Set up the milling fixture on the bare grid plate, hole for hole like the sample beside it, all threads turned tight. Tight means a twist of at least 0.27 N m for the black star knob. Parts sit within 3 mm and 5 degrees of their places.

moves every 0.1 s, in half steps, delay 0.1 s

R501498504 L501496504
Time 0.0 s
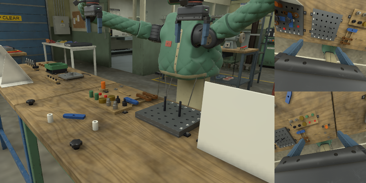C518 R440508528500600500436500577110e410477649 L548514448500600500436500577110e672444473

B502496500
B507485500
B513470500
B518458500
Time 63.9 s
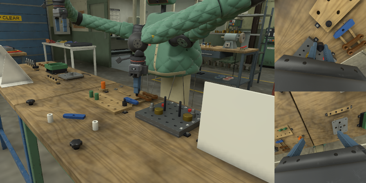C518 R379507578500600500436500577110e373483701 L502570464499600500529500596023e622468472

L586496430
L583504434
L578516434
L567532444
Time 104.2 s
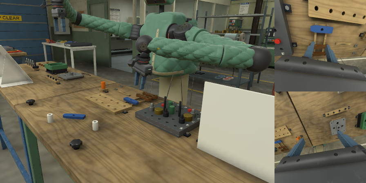C518 R376507582500600500436500577110e370483705 L499572498490598516442481579038e629530473

L482490520496502499500e463492486
L483490518e460490487
L485490519497500497500e463486486
L487490517497500497500e460484487
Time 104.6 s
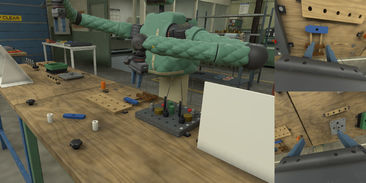C518 R376507582500600500436500577110e370483705 L495571501491598514443483580038e624527471

L487490517497502497500e466482487
L487492515497502497500e464484488
L488490513496500499500e465482490
L490492514496500499500e472482490
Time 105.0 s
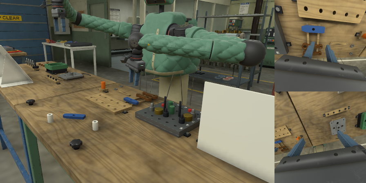C518 R376507582500600500436500577110e370483705 L492570504493599512443486581038e619522469

L492490512496500499500e469478491
L492490512495500496500e465482490
L493490511495500496500e469484491
L493490509497500497500e473482493
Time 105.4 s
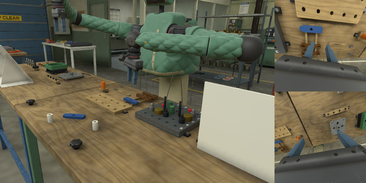C518 R376507582500600500436500577110e370483705 L490569506495599509443490581038e614518467

L496492507497500497500e475480493
L496492507494500498500e475478493
L496492507494500498500e475476493
L498490508e476480496
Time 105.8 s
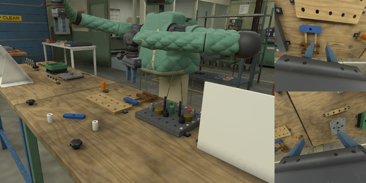C518 R376507582500600500436500577110e370483705 L489568507496600506443493582038e612513466

L498490506497500497500e479486494
Re497500487 L499492504e478484496
L499494504497500497500e481484495
Re499502489 L499494504496498499500e482486497
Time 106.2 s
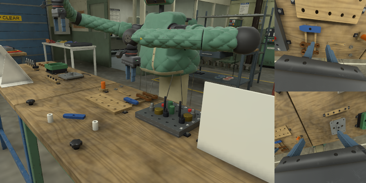C518 R376507582500600500436500577110e370482705 L489567508498600504443495582038e610509466

L499494504496498499500e485486496
Re497512487 L501494502e482490497
L499492502496500499500e482490497
L501496502e482490499
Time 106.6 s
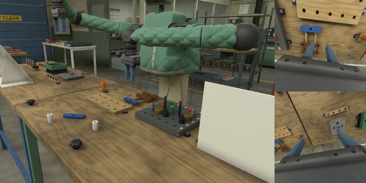C518 R376507582500600500436500577110e370483705 L489566508499600502442498581038e609506466

L499492502498500499500
L501494502
L501496502499500498500
L501498502
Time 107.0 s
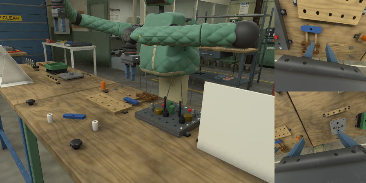C518 R376507582500600500436500577110e370483705 L488565508499600501442499581038e608505466

hold
hold
L501496502
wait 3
L490498514499498502500e476496496
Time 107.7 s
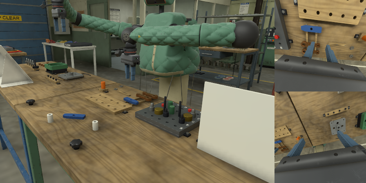C518 R376507582500600500436500577110e370483705 L488565508500600500442500581038e607505466

L476500527e457492492
L456500546498496501500
L437502563498494499500
L422504578500494500500
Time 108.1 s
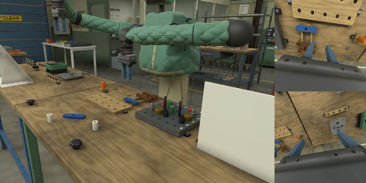C518 R376507582500600500436500577110e370483705 L480566515500600499439500580038e595503464

L417504581500494500500e366494496
L416504585500494500500e360494503
L419502583499492502500e364496510
L421506584499492502500e367500517
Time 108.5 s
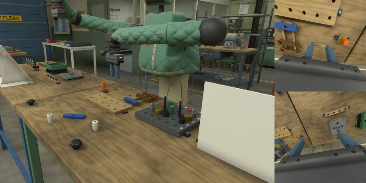C518 R375507582500600500436500577110e370483705 L462567531500600499436500577038e568501463

L424514581500494500500
L431528570502494501500
L442546559
L465564536499496502500
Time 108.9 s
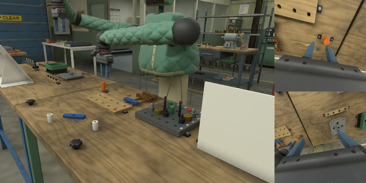C518 R375507583500600500436500577110e370483705 L447574546500600500432500574038e545504467

L487568515499498502500e464538511
L501556504
L504534501
L504514501
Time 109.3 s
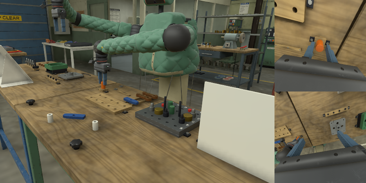C518 R376507582500600500436500577110e370483705 L445585548500600500432500573038e541510468

hold
hold
hold
L502498499
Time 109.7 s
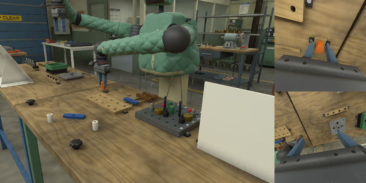C518 R375507583500600500436500577110e370483705 L445586548500600499432500573038e541510468

hold
L503498497
L503498497
L503498497
hold
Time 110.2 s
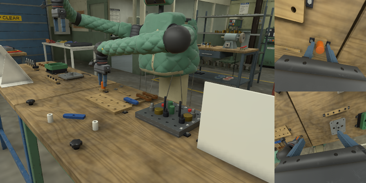C518 R375507583500600500436500577110e370483705 L445586547500600500432500573038e541510468

hold
L504498501500500500462
hold
hold
hold
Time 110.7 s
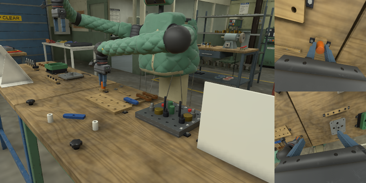C518 R375507583500600500436500577110e370483705 L445586547500600500432500573025e541510468

hold
L502486499
L502472499
L509450490
L517434478
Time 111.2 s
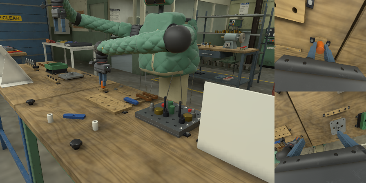C518 R375508582500600500436500577110e370483705 L445583547500600500432500573025e542508468

L534434451e556468486
L552450425
L565472408
L569486401
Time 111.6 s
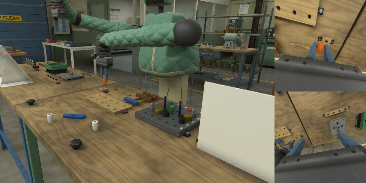C518 R375507583500600500436500577110e370483705 L453572536499600500432500573025e560503464

L567496400e605506488
L567498398e610504491
L566496402e607502496
L566498402
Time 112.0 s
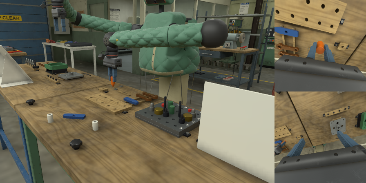C518 R376507582500600500436500577110e370483705 L467571515499600500432500573025e585504463

L567494400
L567494398
L569496399e590506512
L566496402e581504514
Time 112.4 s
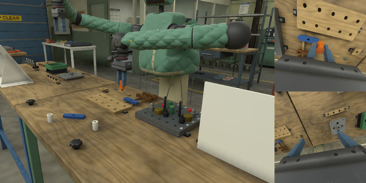C518 R376507582500600500436500577110e370483705 L481571495499600500432500573025e607506465

L566494404e572508516
L566494402e570512517
L567494400e566508518
L564496404e555506517
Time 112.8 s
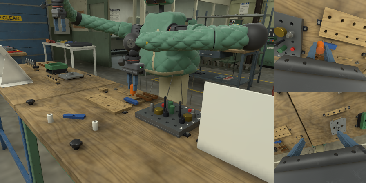C518 R376507582500600500436500577110e370483705 L496571475499600500432499573025e624507470

L564496402e547502517
L567496400
L566492402
L566494404
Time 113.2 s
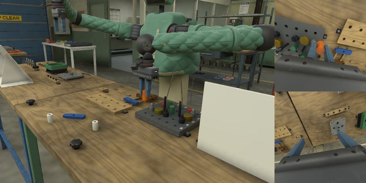C518 R376507582500600500436500577110e370483705 L510571454499600500432500573025e637509475

L563496405
L563500407
L552512423
L541528443
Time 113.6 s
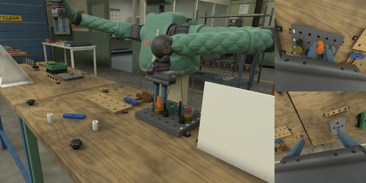C518 R376507582500600500436500577110e370483705 L523572435499600500432499573025e644510479

L521534468
L510530488
L501516502
L499504504
